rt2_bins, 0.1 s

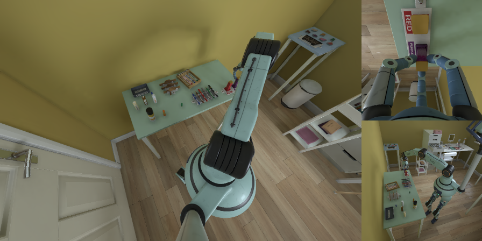R 219 -641 87, 0 0 -100, 66 -75 0, 22, tips 0 -19 147, 17 10 147, -16 9 146. Base. Camera 17 165 744, 34 -33 -88, -70 -72 0

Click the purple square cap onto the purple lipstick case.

0 128 128 127 128 128 128 241 128 128 128 128 128 128 128 128 128 128 128 128
